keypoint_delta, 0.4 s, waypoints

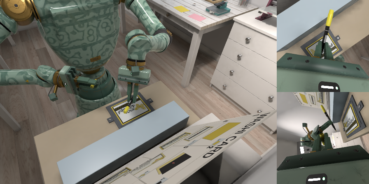R -171 473 487, 97 -1 -24, 1 100 0, 12. L -26 514 448, -11 90 -43, -97 0 24, 10. Base. Camera 616, 0 73 69, 100 0 0

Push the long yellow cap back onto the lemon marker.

R604501543501512499500490499 L482449436533524581514524586 B500500500
